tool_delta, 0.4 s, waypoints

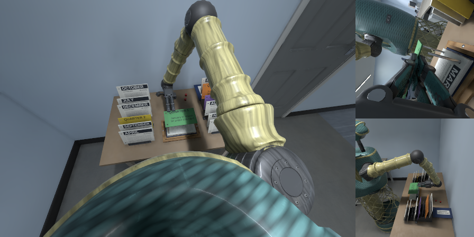R -43 591 496, 16 8 -98, -1 100 8, 2. Base. Head -30 54. Camera 1477, 0 81 59, 100 0 0

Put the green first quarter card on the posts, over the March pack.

R498507504503500500498 E500500
